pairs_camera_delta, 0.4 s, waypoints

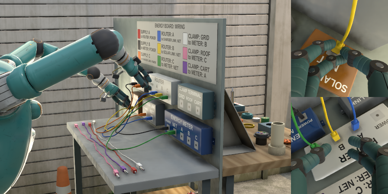R 8 -53 1662, 60 58 55, -16 -58 79, 27, tips 0 -22 146, 12 22 147, -12 21 146. L -87 43 2041, 71 67 21, -48 24 84, 0, tips 0 9 144, 12 -14 147, -12 7 140. Base. Camera 510, -1 -98 -19

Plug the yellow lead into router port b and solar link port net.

R: position x=+1 y=+1 z=+0 rotation rx=-0.1 ry=-0.3 rz=-0.2 grip=-1 thumb thumb_x=+0 thumb_y=+0 thumb_z=+0 index index_x=+0 index_y=+0 index_z=+0 middle middle_x=+0 middle_y=+0 middle_z=+0 | L: position x=+13 y=+0 z=+3 rotation rx=+0.0 ry=+0.2 rz=-0.3 thumb thumb_x=+0 thumb_y=-31 thumb_z=-20 index index_x=+0 index_y=+34 index_z=-19 middle middle_x=+0 middle_y=+13 middle_z=-8 | base forward=+0 left=+0 turn_left=+0.0
